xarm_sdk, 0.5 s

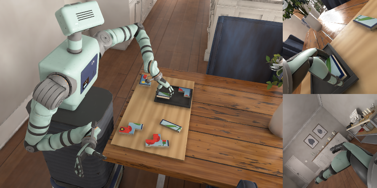R 298 -408 983, 83 -54 13, -54 -84 2, 81, tips 13 -10 103, 18 89 104, 3 90 105. L 452 273 821, 0 0 -100, -100 -1 0, 73, tips 13 4 104, 18 -81 105, 3 -82 105. Base. Camera 572 -854 1733, -18 76 -63, 97 25 3
right.set_servo_cartesian([298.5, -408.5, 983.1, 7.0, -82.3, 140.2])
right.set_gripper_position(850)
right.move_thumb(12.6, -10.3, 103.3)
right.move_index(17.8, 89.0, 104.3)
right.move_middle(3.4, 89.6, 105.3)
left.set_servo_cartesian([452.1, 273.5, 821.4, 179.8, -0.1, -89.3])
left.set_gripper_position(773)
left.move_thumb(13.0, 4.5, 104.5)
left.move_index(17.8, -81.1, 105.0)
left.move_middle(3.3, -81.7, 105.1)
base.move(0.0, 0.0, 0.0)

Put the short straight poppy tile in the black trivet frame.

right.set_servo_cartesian([298.7, -408.6, 983.0, 6.8, -82.4, 140.5])
left.set_servo_cartesian([454.9, 276.6, 804.8, 180.4, 0.2, -89.3])
left.set_gripper_position(615)
left.move_thumb(14.3, -29.2, 104.0)
left.move_index(17.6, -58.9, 105.0)
left.move_middle(4.0, -70.1, 104.8)
